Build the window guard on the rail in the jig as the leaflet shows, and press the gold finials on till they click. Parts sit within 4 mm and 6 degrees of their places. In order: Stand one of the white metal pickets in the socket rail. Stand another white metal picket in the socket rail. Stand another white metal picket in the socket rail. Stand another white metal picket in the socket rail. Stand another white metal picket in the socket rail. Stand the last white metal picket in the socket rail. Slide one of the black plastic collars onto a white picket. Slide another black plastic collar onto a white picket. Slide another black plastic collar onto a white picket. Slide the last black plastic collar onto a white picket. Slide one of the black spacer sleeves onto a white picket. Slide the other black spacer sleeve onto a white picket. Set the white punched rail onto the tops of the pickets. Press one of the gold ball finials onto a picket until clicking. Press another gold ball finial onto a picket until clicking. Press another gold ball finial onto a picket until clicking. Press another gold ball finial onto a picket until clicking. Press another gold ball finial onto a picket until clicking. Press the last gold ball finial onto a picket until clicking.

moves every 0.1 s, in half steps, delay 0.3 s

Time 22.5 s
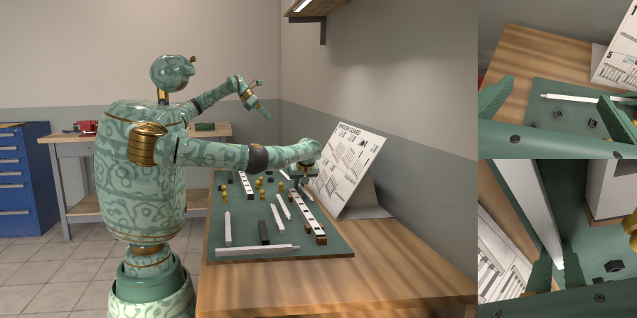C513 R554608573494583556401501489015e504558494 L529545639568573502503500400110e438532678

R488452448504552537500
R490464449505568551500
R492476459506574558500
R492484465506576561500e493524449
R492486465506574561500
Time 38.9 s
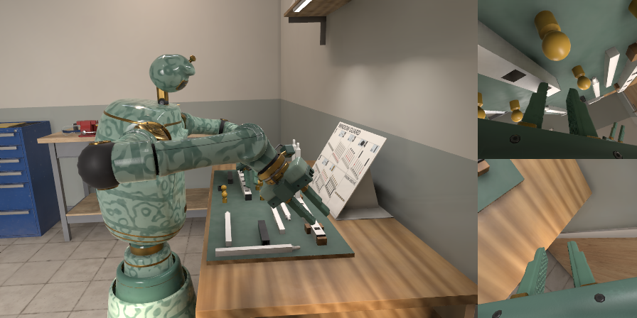C513 R536573414568573491567434466028e429537403 L503600555502570428582458462025e473558660

hold
L515498498505522472500
hold
L511504500504510484484
hold
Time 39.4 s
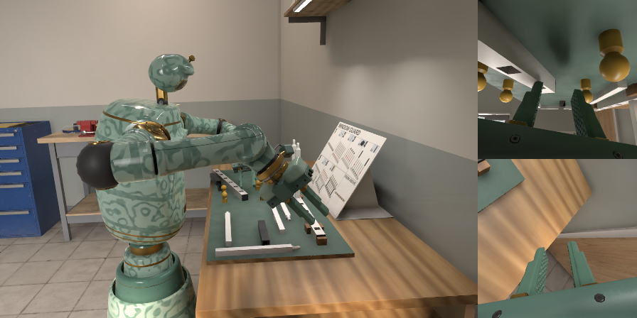C513 R536573414568573491567434466028e429537403 L500601555501567426598484487039e470558662

hold
hold
R500492500e500490500 L499492501e497492500
R497480500e497478500 L497480500e493484499
R494468500e497468500 L497466500e490474496
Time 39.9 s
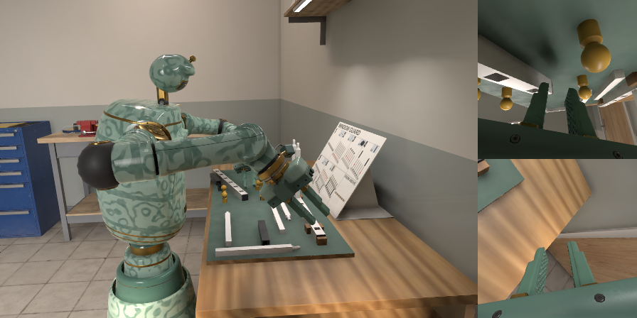C513 R536573414568573491567434466028e429537403 L502601555503568427594474479024e471558662

R497458500e497464500 L497458500e488466495
R500450500e500462500 L500450500e490458496
R499448501500500500500e500466500 L500448500e490458496
R499452501e499468499 L500452500e490458496
R499456499e500466500 L497458500e490458496
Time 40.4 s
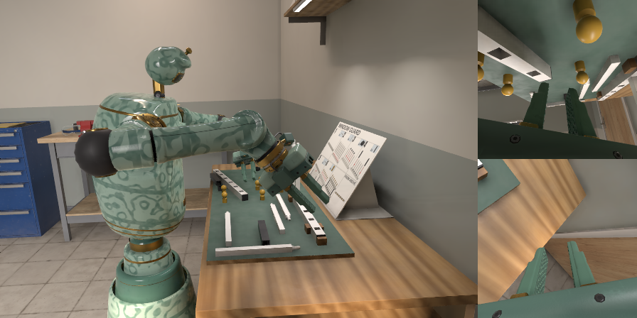C513 R536564414568573491567434466028e428531403 L501593555503569427594473479024e469552661

R500460500e500466500 L499460501e490460496
R500458500e500468500 L500458500e490460496
R499458501e500468500 L500458500e491458495
R500456500e500466500 L500456500e491456497
R500458500e501466501 L500456500e490458496
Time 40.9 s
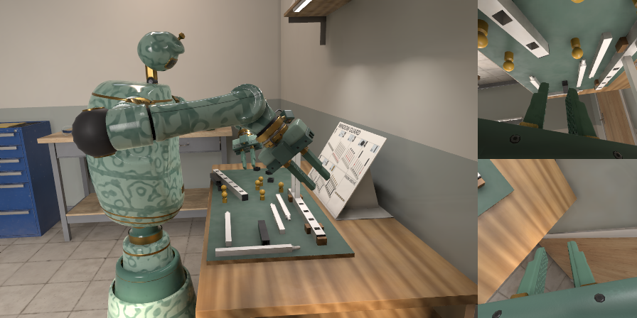C513 R536552414568573492567434467028e429521403 L501581555503569427594474479024e467541660

R500456500e501468501 L500454500e493458496
R500454500e501468501 L499454499e493456496
R499456501e501468501 L499458501e493458496
R499462501e501470501 L499462501e491462497
R500462500e501470501 L500462500e493462496
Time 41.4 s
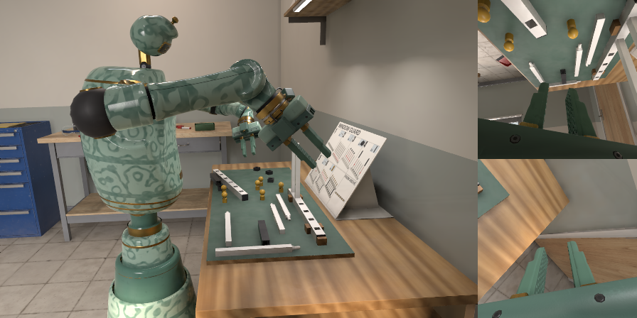C513 R536540414568573492567434467028e429512403 L502568555503568427594474479024e465529659

R501470499e501468501 L500470500e493466496
R500480500e501476501 L500480500e494476497
Le497492497
hold
hold
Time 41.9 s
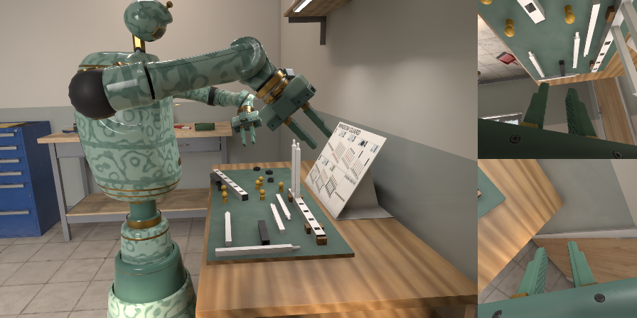C513 R536530414568573491567434467028e430503403 L502559555503569427594473479024e463518657

R500498500
hold
hold
B500497500
B500490500
B500482500
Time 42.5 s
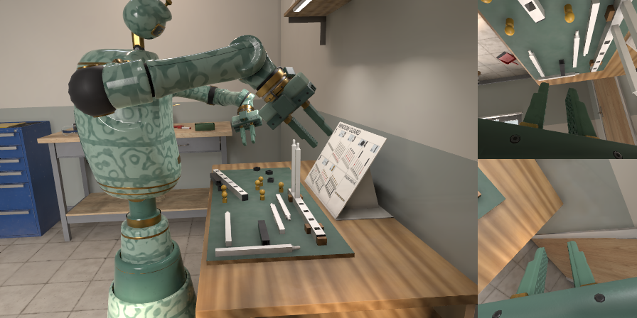C513 R536530414568573491567434467028e430502404 L502558555503569427594473479024e462517657

B500475500
B500469500
B500463500
B500458500
B500454501
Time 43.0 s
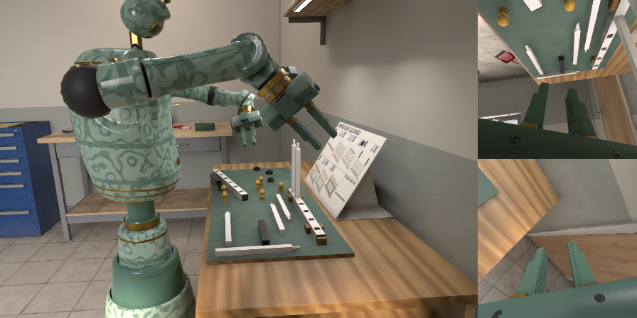C513 R537530406568573491567434467028e430502396 L502558546503568427594473479024e462517650

B500451501
B500450500
B500450500
B501449500
B501452500
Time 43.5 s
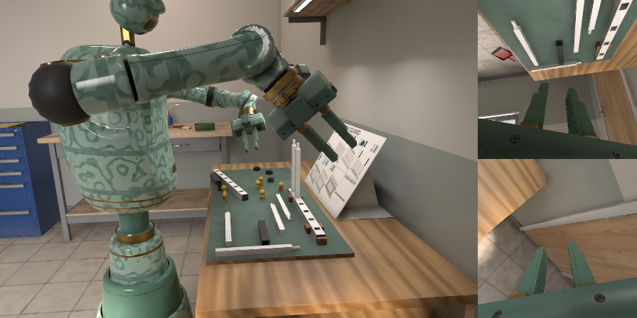C513 R538530381568573492567434467028e431502373 L503558522503569427594473479024e463517626

B500455500
B500460500
B500466500
B500472500
B500478501
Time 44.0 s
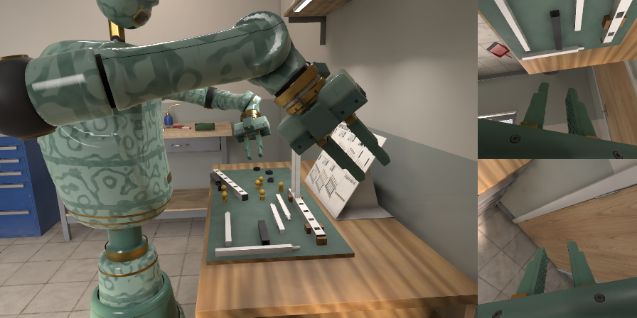C513 R539530355568573492567434467028e432502346 L504558496503569427594474479024e465517600

B500486501
B500493500
hold
hold
hold
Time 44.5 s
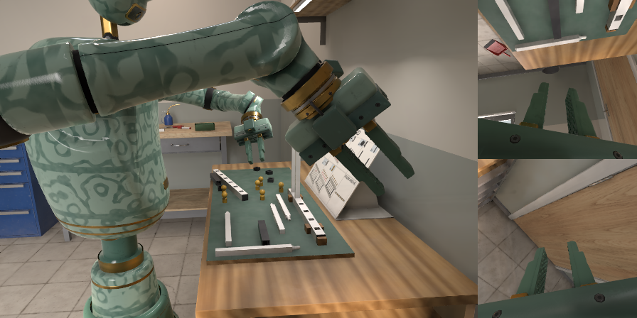C513 R540530343568573492567434467028e433502332 L505558484503569427594474479024e465517586

hold
hold
hold
L513528501500496503516
L528560502500492508500
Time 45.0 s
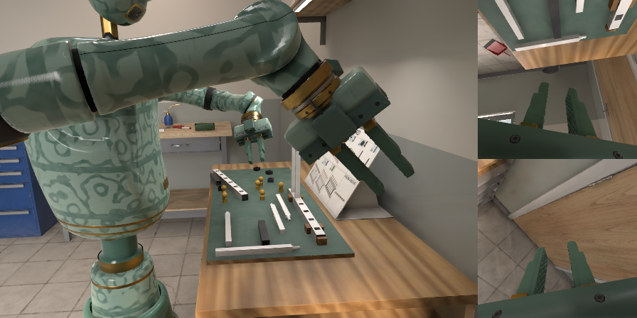C513 R540530343568573492567434467028e433502332 L505558484503569427594473479024e465517586

L541588506501482520500
L550604505502474527500
L550610505502472527500
L545608504501474525500
L533590500501482517500
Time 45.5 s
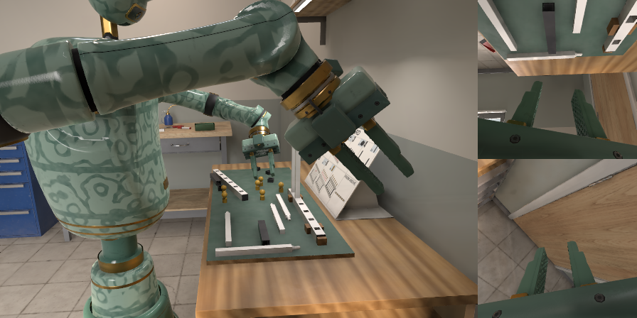C513 R540530343568573492567434467028e433502332 L512573485503569428598484488040e466523582

L520568496502492507500
L508536497
hold
hold
hold
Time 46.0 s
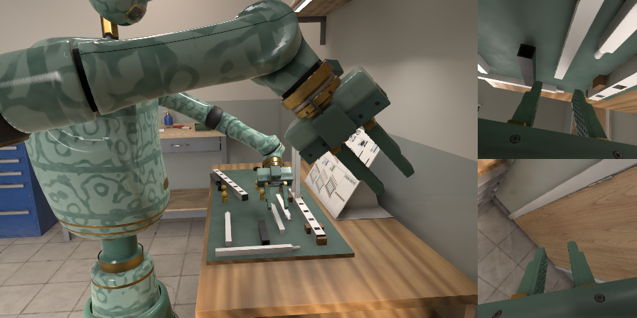C513 R540530343568573492567434467028e433502332 L521597484502570429600501503040e469535571

L503524491
L505548483501498499500
L502552486
L500540494
L500522500
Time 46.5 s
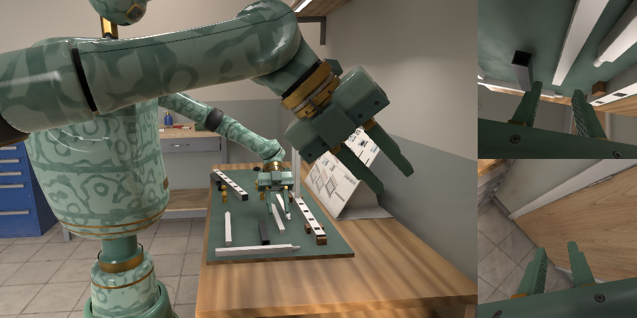C513 R540530343568573492567434467028e433502332 L521601483502571429600500503040e470537569

L500508500500500500460
hold
hold
hold
L499494501
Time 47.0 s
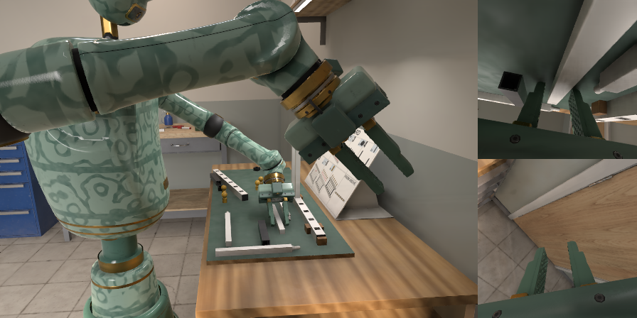C513 R540530343568573492567434467028e433502332 L522608482503571429600500504018e469542564

L499468501
L501440501503502494500
L509436505513512471500
L513446509522524447500
L516458509530532438500
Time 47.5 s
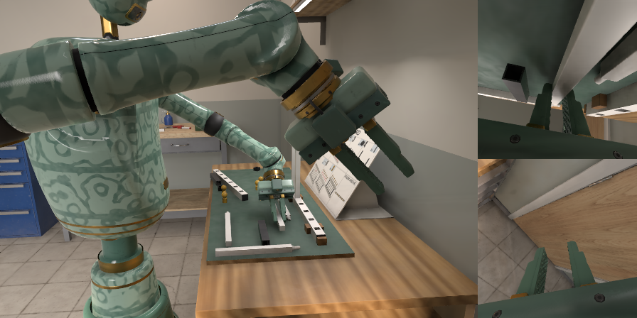C513 R540530343568573492567434467028e433502332 L522604482504571430600499504015e470540566

L519470512537534436500
L522476515542534438500
L523478516546534442500
L526480519550536446500
L528484520553536449500
